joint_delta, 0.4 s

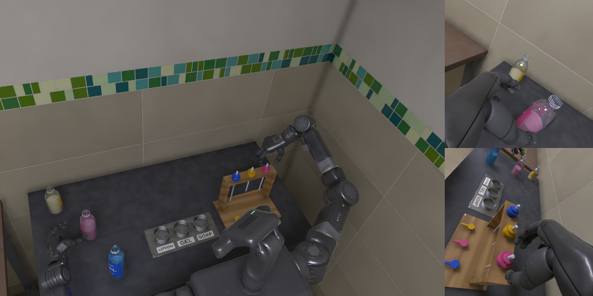R joints 78 57 -55 67 108 -95 -62, 502 -377 253, -1 0 -100, 26 97 0, 48, tips 15 15 124, 24 78 125, 7 78 125, -10 40 66, -22 40 59. L joints -5 43 13 100 66 -33 51, 506 404 119, 58 -69 -42, -76 -64 0, 80, tips 15 1 124, 24 -94 126, 6 -95 125, -10 -40 66, -21 -39 60. Torso joints 351. Base. Camera -320 355 1382, 60 -36 -71, -39 -91 13

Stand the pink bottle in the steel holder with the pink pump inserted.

R487504501506501510496501t500500500i500500500m500500500r499500500l500500500 L519484481495471500512499t500500500i500500500m500500500r500500500l500501500 B500500500
